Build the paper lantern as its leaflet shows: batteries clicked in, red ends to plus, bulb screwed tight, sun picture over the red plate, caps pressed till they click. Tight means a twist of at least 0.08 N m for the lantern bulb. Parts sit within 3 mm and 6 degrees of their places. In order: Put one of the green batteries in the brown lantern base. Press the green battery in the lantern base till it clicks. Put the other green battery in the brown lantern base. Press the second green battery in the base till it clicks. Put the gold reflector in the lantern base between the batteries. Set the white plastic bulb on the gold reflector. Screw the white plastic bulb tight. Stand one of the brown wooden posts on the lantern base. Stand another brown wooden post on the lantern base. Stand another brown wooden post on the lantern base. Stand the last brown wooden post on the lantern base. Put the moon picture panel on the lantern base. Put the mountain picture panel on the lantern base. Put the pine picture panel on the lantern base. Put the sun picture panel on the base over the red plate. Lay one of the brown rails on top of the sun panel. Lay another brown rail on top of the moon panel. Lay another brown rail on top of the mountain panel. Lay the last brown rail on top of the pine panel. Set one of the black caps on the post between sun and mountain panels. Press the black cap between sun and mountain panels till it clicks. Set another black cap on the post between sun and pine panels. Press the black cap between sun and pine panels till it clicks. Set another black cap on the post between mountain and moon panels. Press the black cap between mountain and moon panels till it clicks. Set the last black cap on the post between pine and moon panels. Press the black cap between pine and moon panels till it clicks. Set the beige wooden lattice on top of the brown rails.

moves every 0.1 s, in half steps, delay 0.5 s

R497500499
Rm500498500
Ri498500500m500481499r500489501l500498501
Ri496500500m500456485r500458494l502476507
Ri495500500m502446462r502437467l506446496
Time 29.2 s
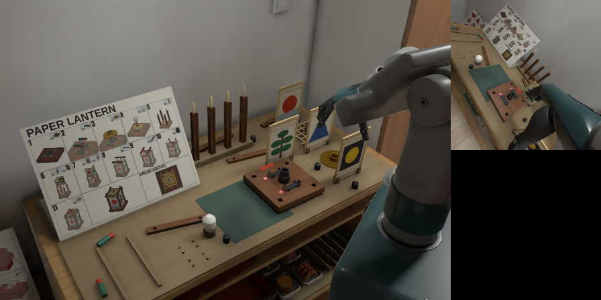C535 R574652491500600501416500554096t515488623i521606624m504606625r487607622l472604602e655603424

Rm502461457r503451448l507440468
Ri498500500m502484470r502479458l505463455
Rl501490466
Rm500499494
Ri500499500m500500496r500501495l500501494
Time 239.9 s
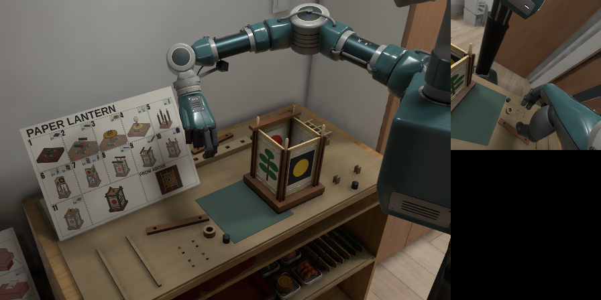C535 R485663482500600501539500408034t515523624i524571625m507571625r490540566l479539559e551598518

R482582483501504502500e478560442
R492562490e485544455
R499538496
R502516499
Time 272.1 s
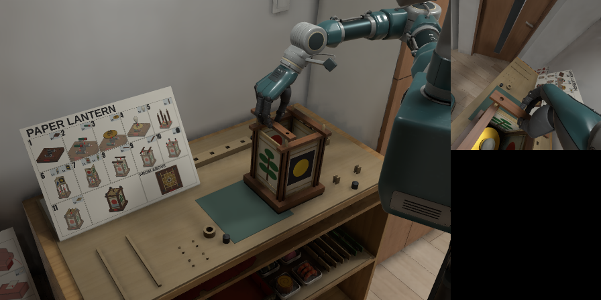C535 R530652501497600501417498445015t516532624i524561625m506561625r489543556l478542551e626601542

R501506497
R501508497
R501510497
R501510497
R501510496
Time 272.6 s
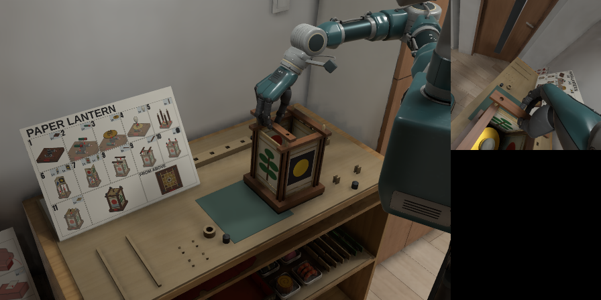C535 R530652501497600500417498444015t516532624i524561625m506561625r489543556l478542551e627602542

R501508496
R501508497
R501508497
R501510497t501520493m499487494
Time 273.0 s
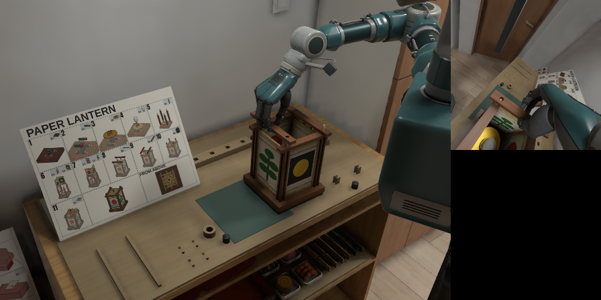C535 R530654501497600500417497444015t516532624i524561625m506561625r489543556l478542551e627602542

R501510496
R501508496
R501508497
R501508497
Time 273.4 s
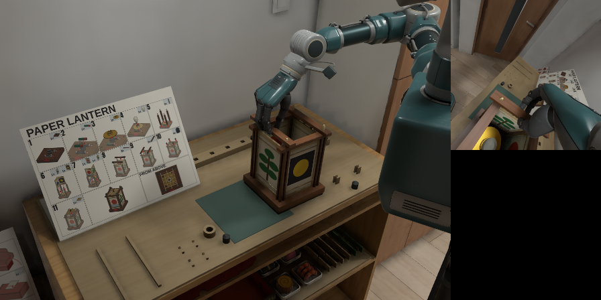C535 R530657501497600500417498444015t516532624i524561625m506561625r489543556l478542551e627603542

hold
R501498497
hold
hold
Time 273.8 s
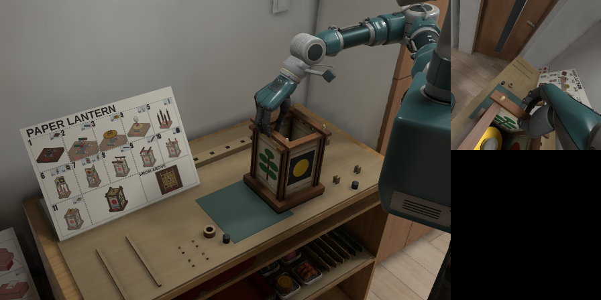C535 R530659501497600500417498444015t516532624i524561625m506561625r489543556l478542551e626603542

hold
hold
hold
Rt500514496i499493498m500491496
Rt500504499i500498499m500497499
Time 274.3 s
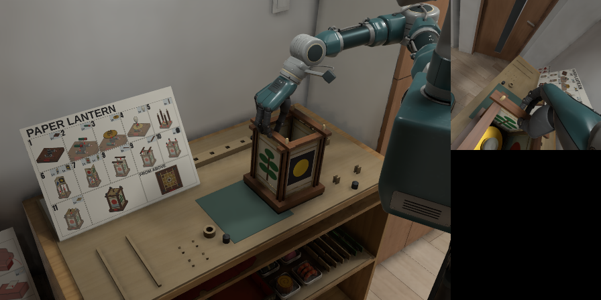C535 R530659501497600500417498444015t516531624i524561625m506561625r489543556l478542551e626604542

Rt500499500i500501500m500501500
Rt500499500i500502500m500502500
Rt500499500i500502500m500502500
Rt500498500i500502500m500502500
Rt500494500i500506500m500507500r500499502l500499501
Rr500498503l501498503
Ri500504500r501497504l501498506
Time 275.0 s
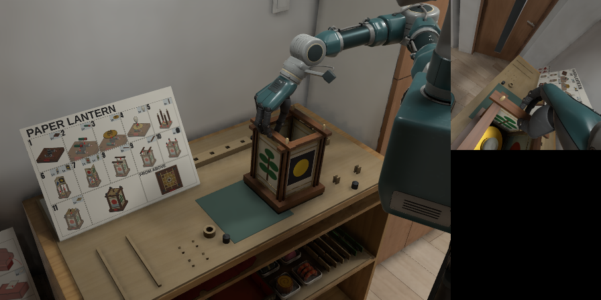C535 R530659501497600500417498444018t516529625i524563625m506562625r489543556l478542551e627604542

Rm500502500r500499506l500500504
R501496496l500500502
R501480496r500500504l500500502
R501464496
R501464497r500500502
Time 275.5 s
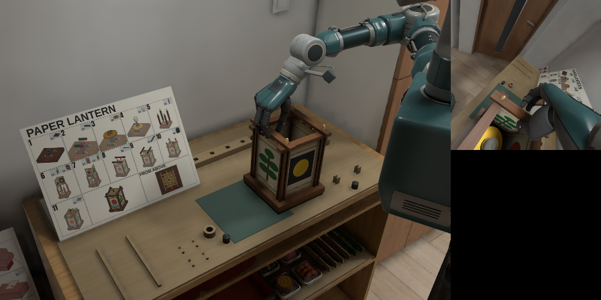C535 R530659501497600500417498444029t516524625i524568625m506569625r490542558l478541552e627604542

R501474497l501500501
R499486498
hold
Rl500499501
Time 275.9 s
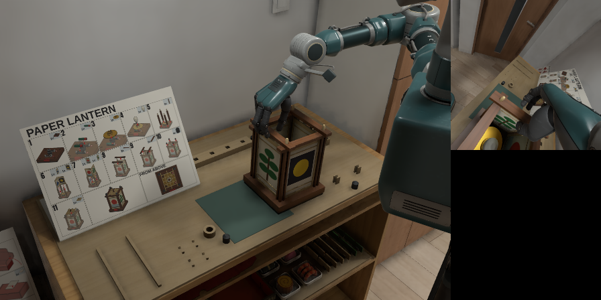C535 R530657501497600500417498444032t515523624i524570625m506570625r490540564l478540557e627603542

hold
Ri500501501
Rt499496501i499507502m500495497
Rt499485502i496518502m499483485
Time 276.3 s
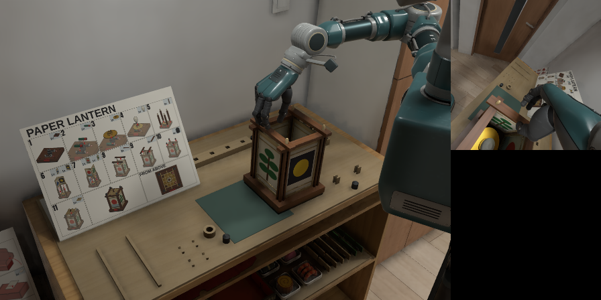C535 R530652501497600500417497444032t515523625i524570625m506570625r490540566l479540559e627602542

Rt500473500i495528499m499476469
Rt500471498i493527497m500481460
Rt500480497m501492468
Rt500490498i496507498m501498486
Rm500499494
Rm500500497
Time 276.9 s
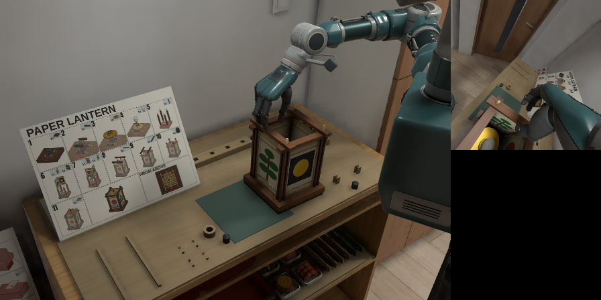C535 R530652501497600500417498444038t515517626i523579627m506562620r490540566l478539559e627602542

Rm500500497
Re504490499
Re506476498
Re503470497
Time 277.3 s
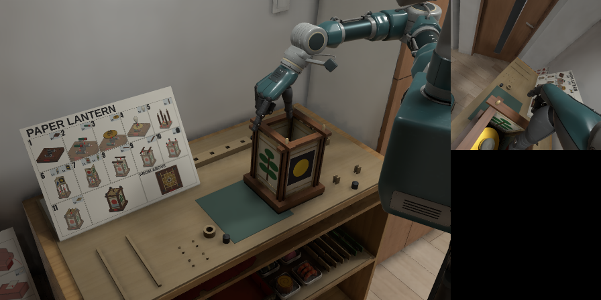C535 R530652501497600500417498444071t515489623i516605624m506544578r490540566l478539559e627602542

Re501470496
Re501472496
Re503468495
Re500468494
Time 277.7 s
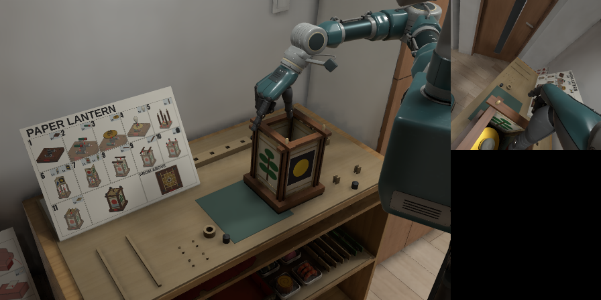C535 R530652501497600500417498444072t515488623i515606624m506543575r490540566l478539559e627601542

Re500466494
Re499462492
Re497460491
R501500497e499462490
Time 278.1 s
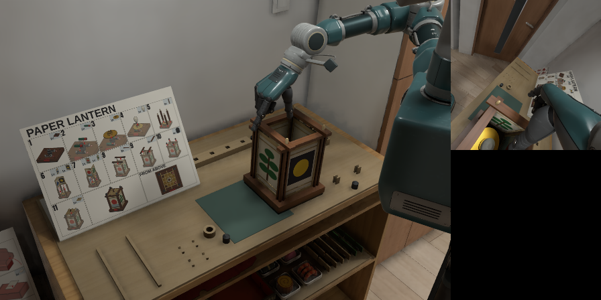C535 R530652501497600500417497444072t515488623i515606624m506543575r490540566l478539559e626595541

hold
hold
R501470502t500501500i500499500e513514502
R499442509500502500500t500506501i500494502e520524504
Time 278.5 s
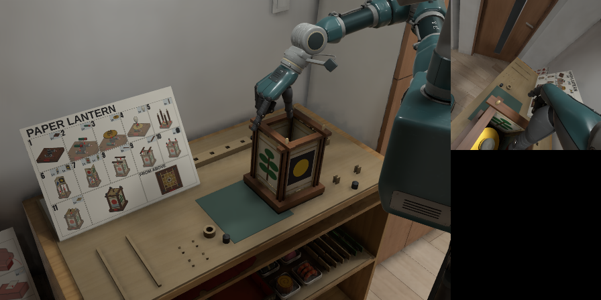C535 R530652501497600500417497444072t515488623i515606624m506543575r490540566l478539559e626586540

R492432522502512499500t500511501i500489501e518524504
R484440535502522499500t500515501i500485501e509520503
R477468546500532500500t500513500i500488500e503518503
R471500552500542500500t500512500i500489500e500522506
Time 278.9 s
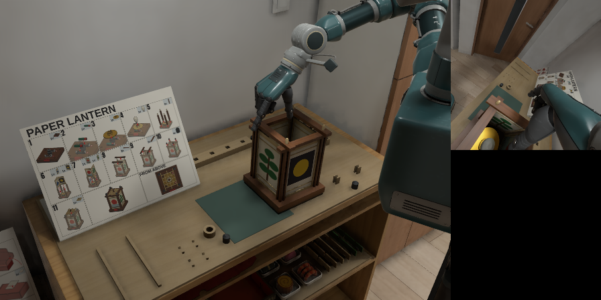C535 R530652501497600500417497444072t515488623i515606624m506543574r490540566l478539559e625581538

R469524553499544498500t500513500i500488500e492526509
R470538550499544498500t500513500i500488500e486526509
R470542550502546499500t500511500i500489500e486526509
R472544549503546501500t500500499i500498500e481520506
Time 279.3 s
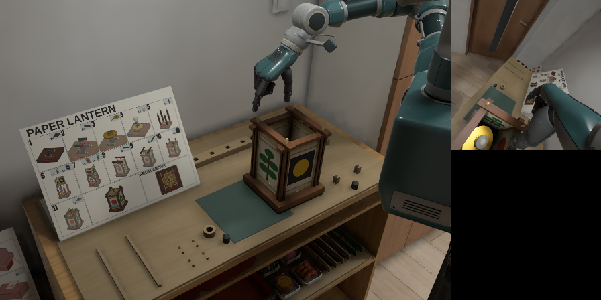C535 R528639506497600501413498451054t515499624i515593625m506543574r490540566l478539559e628585539

R473544551503544501500t500505499i501492499m500500498r500500499l501500499
R473546551502544499500t500501500i500497500m500501500r500500501l501500500
R478550554500544500500t500503501r500500501e475520506
R484556554500540500500t500501500i500498500m500500501r500500501
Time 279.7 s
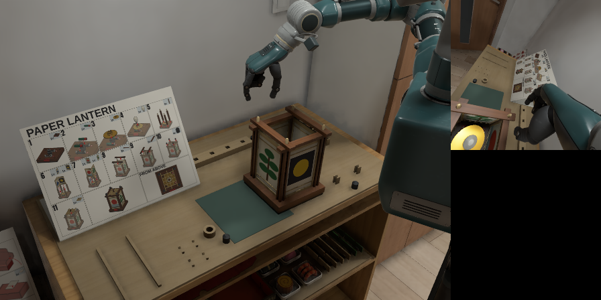C535 R522643518498600500402499481030t515516624i515578625m506543574r490540566l478539559e626590540

R494558557500536500500t501508499i501490498m500500498r500500498l500500499
R500558555503532501500t500501500i499500500m500500501r500500499l500500501
R506560551503528501500i499503500m500500501l500500501
R512562549500524500500i499505501r500500501l500500501
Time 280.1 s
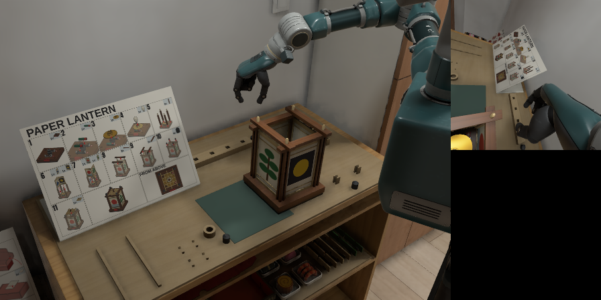C535 R516652530499600502401499515021t515521624i516570625m506543573r490540566l479539559e620592542

R517562549500522500500
R520560548500520500500
R520560548500520500500
R520562548502520499500
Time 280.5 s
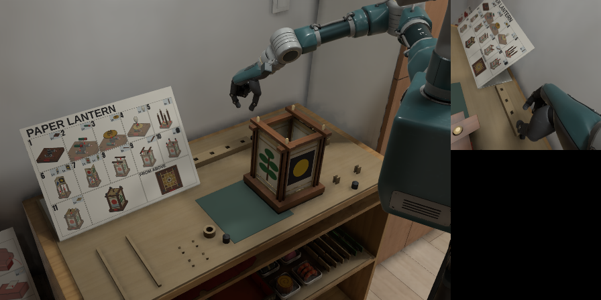C535 R514665543500600501409499542014t516526624i516565625m506544573r490540565l479539559e617597543

R520562546503518501500
R520560546501518502500
R519560544500518500500
R517558539500516500500
